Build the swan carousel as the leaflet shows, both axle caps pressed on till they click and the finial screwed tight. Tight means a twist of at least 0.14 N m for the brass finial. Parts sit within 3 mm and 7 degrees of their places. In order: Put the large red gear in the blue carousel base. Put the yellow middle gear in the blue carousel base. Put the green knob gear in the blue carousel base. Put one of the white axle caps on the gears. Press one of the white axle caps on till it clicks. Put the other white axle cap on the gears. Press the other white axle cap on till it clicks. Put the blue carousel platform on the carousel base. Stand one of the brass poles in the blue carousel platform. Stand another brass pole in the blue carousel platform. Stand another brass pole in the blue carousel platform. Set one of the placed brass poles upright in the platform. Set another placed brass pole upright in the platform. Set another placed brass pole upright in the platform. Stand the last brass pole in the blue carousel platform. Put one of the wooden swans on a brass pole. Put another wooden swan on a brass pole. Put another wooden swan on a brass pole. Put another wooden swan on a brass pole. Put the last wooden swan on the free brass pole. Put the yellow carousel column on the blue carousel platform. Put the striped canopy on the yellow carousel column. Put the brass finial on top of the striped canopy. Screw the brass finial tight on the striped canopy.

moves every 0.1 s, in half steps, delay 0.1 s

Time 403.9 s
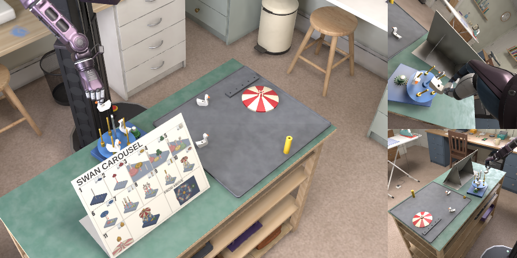C547 R417789546497600494554497416004t513528605i513552606m506537556r492535550l482534545e363697590

R505518503e488528492
Re495512497
hold
hold
hold
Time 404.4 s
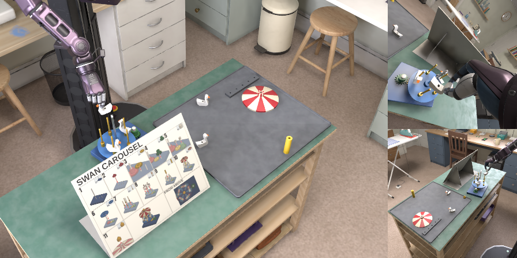C547 R418792546497600494554497416004t513528605i513552606m506537556r492535550l482534545e362702589

hold
R504508499500496500500
R506516501500492502500t499506498
R504514501500492502500
R502506502500496502500
R502500502
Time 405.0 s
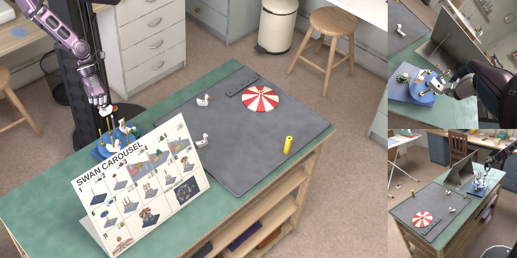C547 R418794546497600494557497418004t512528605i513552606m506537556r492535550l482534545e362704587

hold
hold
hold
R502508502500506498500
R504514501501512496500t502507499
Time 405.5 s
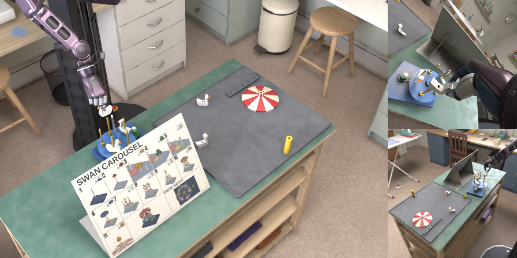C547 R418794546496600494557498418004t512528604i513552606m506537556r492535550l482534545e363704587

R505520503501510496500e488532492
R502520502
R500520502
R502516502
hold
